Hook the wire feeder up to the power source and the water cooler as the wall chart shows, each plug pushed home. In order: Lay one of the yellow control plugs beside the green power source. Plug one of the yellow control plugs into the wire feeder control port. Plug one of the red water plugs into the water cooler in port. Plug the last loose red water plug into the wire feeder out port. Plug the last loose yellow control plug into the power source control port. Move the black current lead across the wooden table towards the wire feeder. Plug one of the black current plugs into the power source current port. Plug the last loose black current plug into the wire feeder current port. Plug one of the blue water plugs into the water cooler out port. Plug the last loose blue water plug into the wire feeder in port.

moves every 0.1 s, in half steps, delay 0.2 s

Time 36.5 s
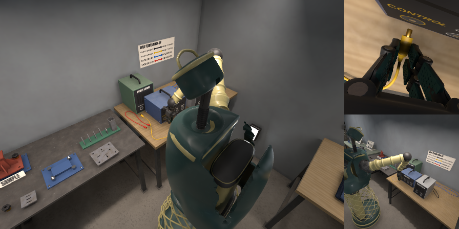C540 R493765542488598513573500568018e574615548

R497498503
R494498506
R492496507
R494496506
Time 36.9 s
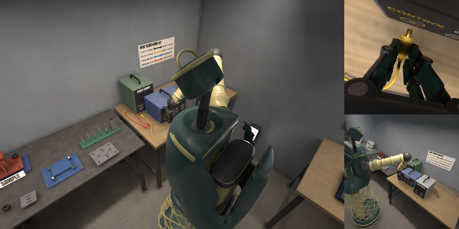C540 R492765542488598513573500568018e574615548

R494498506
R492498507
R492498507
R492500507
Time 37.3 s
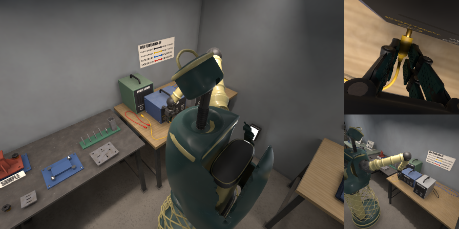C540 R491765544488598513573500568018e573614547

R491498510
R491498510
R491498510
R489498512
